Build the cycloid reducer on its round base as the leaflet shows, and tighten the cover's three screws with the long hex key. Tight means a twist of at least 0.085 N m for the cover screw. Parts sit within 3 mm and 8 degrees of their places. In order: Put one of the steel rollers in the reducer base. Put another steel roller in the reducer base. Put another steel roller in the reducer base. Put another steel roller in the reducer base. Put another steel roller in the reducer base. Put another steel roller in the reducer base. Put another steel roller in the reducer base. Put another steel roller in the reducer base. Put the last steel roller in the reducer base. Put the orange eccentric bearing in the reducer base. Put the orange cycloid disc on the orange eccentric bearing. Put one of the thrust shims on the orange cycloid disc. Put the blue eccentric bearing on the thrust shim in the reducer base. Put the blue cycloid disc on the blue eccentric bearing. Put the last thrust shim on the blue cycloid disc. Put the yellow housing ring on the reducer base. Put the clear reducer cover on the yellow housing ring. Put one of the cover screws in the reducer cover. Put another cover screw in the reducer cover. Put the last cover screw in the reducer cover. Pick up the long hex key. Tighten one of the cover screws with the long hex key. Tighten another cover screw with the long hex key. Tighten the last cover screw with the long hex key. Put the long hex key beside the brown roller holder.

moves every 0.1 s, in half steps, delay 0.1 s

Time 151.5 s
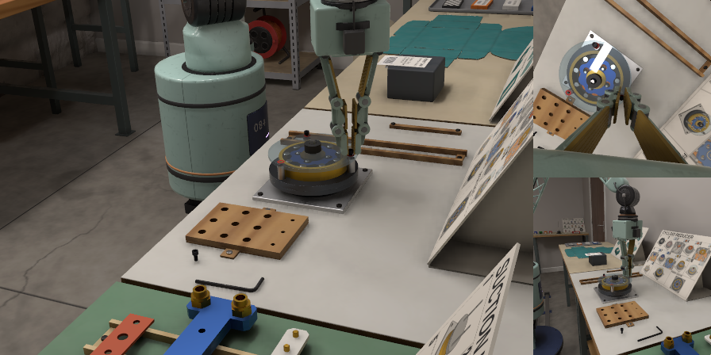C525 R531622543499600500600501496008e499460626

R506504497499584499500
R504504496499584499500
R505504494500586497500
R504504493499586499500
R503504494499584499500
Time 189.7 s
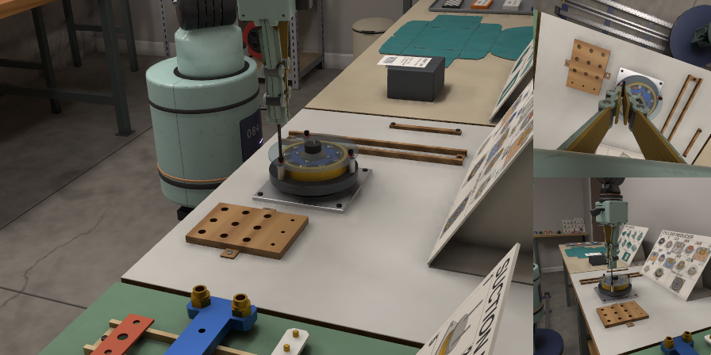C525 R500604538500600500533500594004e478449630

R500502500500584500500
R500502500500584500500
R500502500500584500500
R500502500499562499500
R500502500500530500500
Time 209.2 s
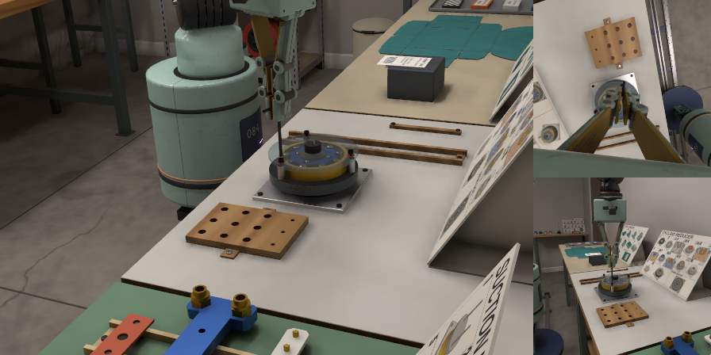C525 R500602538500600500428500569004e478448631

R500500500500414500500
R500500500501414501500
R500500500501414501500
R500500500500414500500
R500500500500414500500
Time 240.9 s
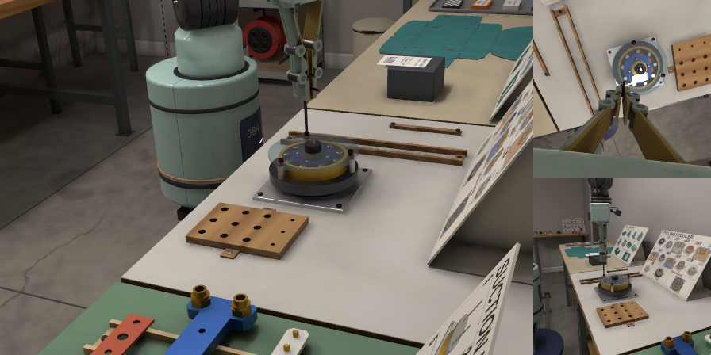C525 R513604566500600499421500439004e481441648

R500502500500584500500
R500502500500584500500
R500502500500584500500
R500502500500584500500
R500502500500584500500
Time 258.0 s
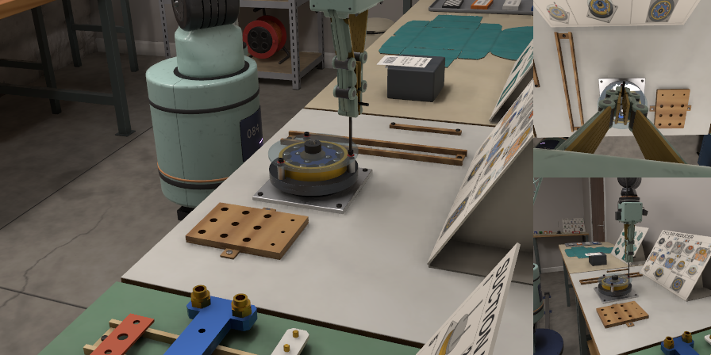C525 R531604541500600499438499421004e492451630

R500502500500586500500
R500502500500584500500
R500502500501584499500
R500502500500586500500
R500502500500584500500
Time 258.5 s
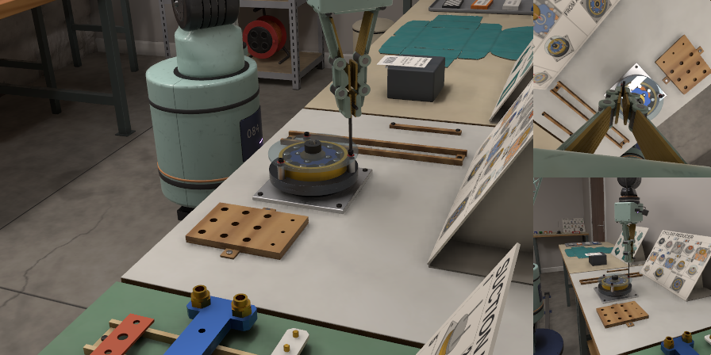C525 R531604541500600500401500486004e492451630

R500502500500584500500
R500502500501584499500
R500502500500584500500
R500502500500584500500
R500502500500586500500
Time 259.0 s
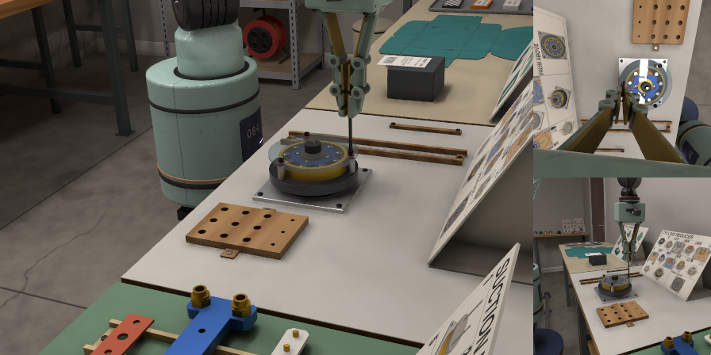C525 R531604541500600500419500559004e492451630

R500502500501586499500
R500502500500584500500
R500502500500584500500
R500502500500584500500
R500502500500584500500
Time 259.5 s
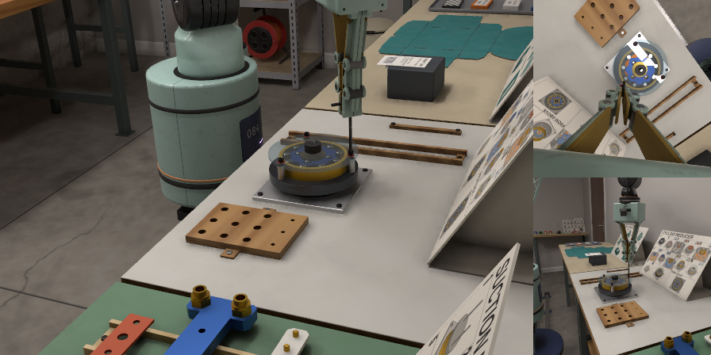C525 R531604541499600500483500598004e493452630

R500502500500584500500
R500502500500584500500
R500502500499584499500
R500502500499584499500
R500502500500580500500
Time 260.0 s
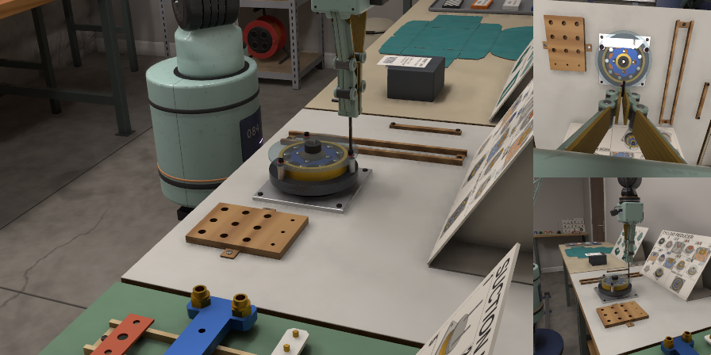C525 R531604541500600500556500583004e492451630

R500502500500554500500
R500502500500522500500
hold
hold
R501496499
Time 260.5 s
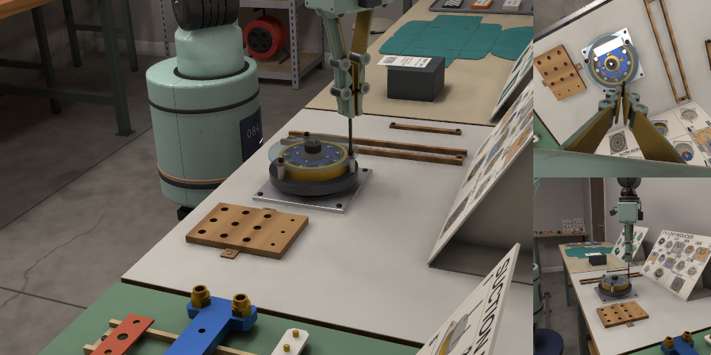C525 R531604541500600499584500555004e492451630

R500492500500498500500
R500488500500488500500
R500490500500474500500
R500494500500450500500
R500498500500428500500
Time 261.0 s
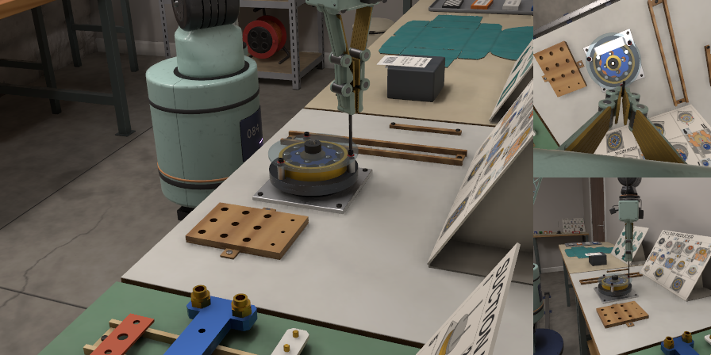C525 R531602541500600500578500562004e492451631

R500500500500416500500
R500500500500414500500
R500500500501416501500
R500500500501416501500
R500500500501414501500
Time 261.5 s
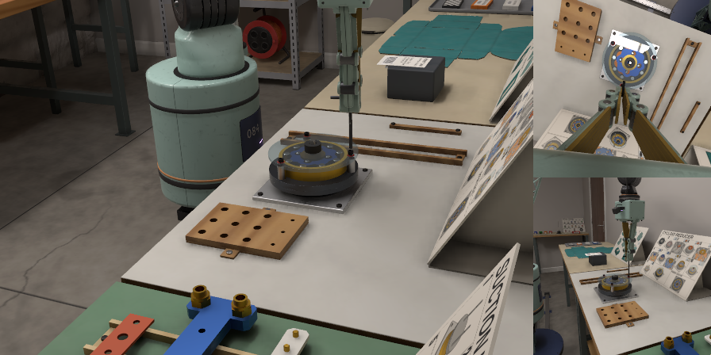C525 R531602541500600500519501598004e492451631

R499500501500414500500
R500500500500416500500
R500500500500416500500
R500500500500414500500
R500500500500414500500
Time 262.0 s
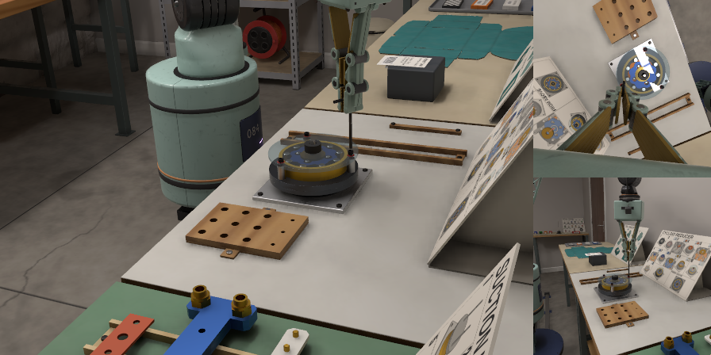C525 R531602541500600500445500583004e492451631

R500500500500414500500
R500500500501414501500
R500500500501414501500
R500500500501416501500
R500500500500414500500
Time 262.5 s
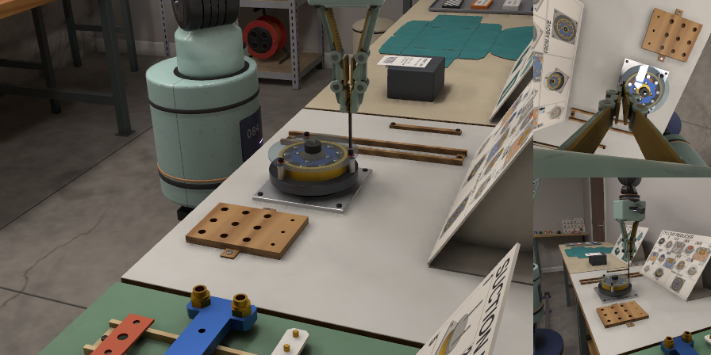C525 R531602541500600500402500520004e492451631

R500500500500414500500
R500500500500414500500
R500500500500414500500
R500500500500414500500
R500500500500416500500
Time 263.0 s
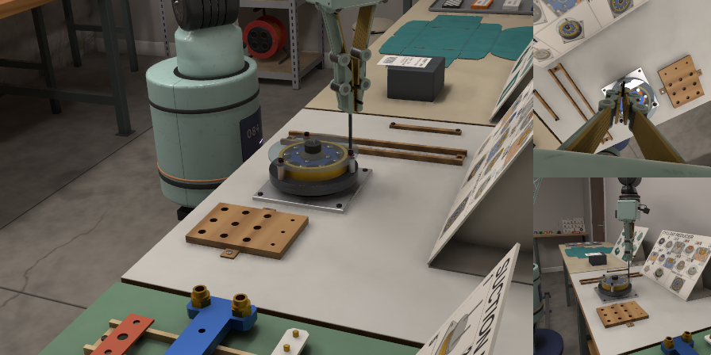C525 R531602541500600500416499446004e492451631

R500500500500416500500
R500500500500414500500
R500500500500414500500
R500500500501414501500
R500500500501414501500
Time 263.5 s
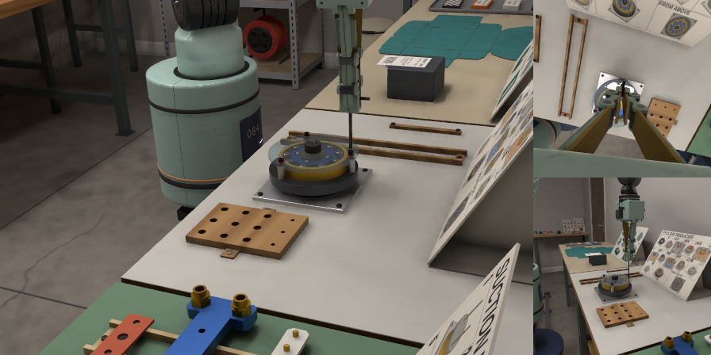C525 R531602541500600500478500402004e492451631

R501500499500414500500
R500500500500416500500
R500498500500416500500
R500500500500414500500
R500500500500414500500
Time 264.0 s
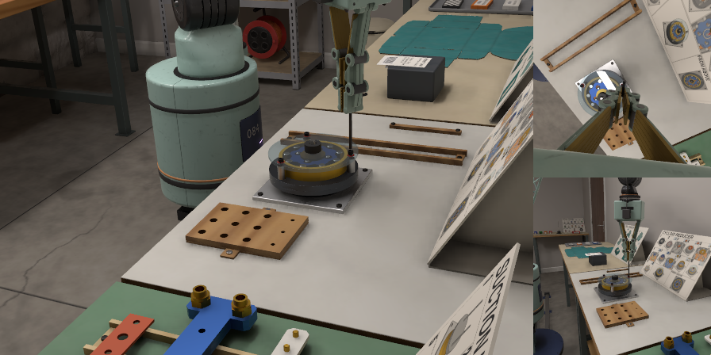C525 R531602541500600500552500415004e492451631

R500500500500414500500
R500500500500430500500
R500502500500462500500
R500506500
R500508500
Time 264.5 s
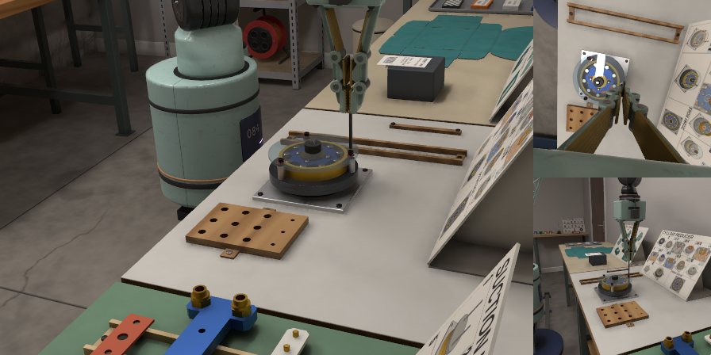C525 R531602541500600500593500462004e492451631

R500510500500500500500
R500508500
R500506500
hold
hold
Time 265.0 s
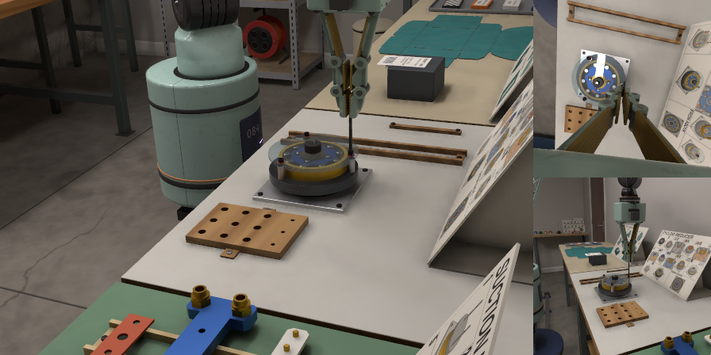C525 R531604541500600500593500463004e493452630

R500502500500534500500
R500502500500568500500
R500502500500584500500
R500502500500584500500
R500502500500586500500
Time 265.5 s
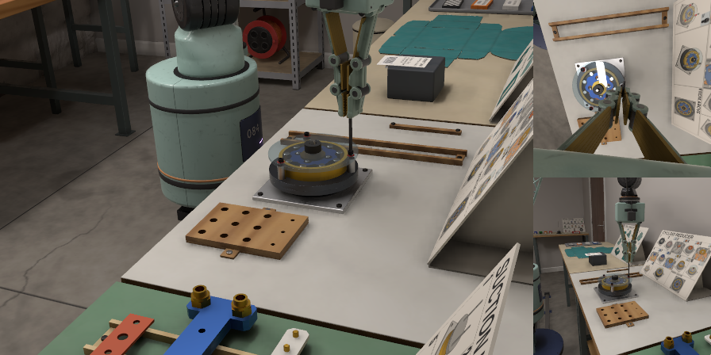C525 R531604541500600500573500431004e492451630

R500502500500586500500
R500502500500586500500
R499502499500586500500
R499502499500586500500
R500502500500586500500
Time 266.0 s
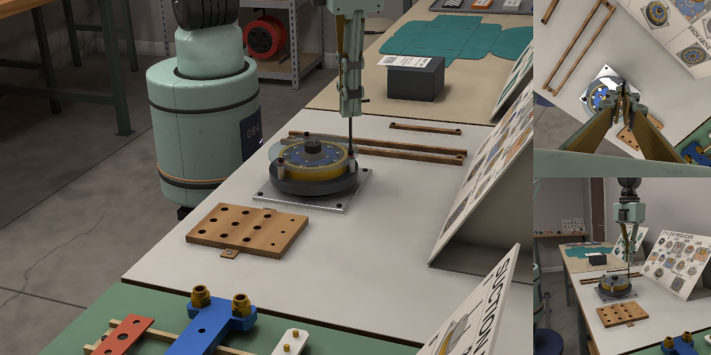C525 R531604541500600500504500400004e492451630

R500502500500586500500
R500502500500586500500
R500502500500584500500
R500502500500586500500
R500502500500586500500
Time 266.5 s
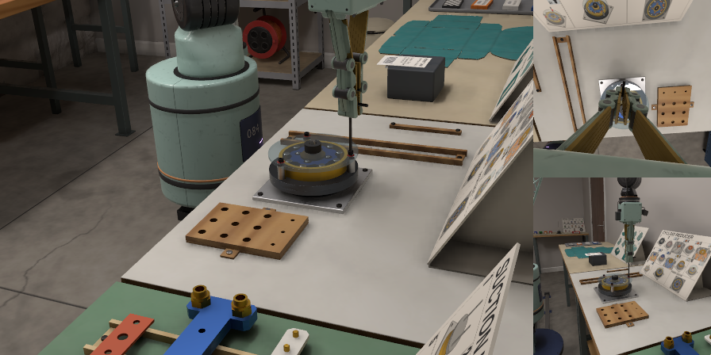C525 R531604541500600500434500425004e492451630

R500502500500584500500
R500502500500586500500
R500502500500586500500
R500502500500586500500
R500502500500584500500
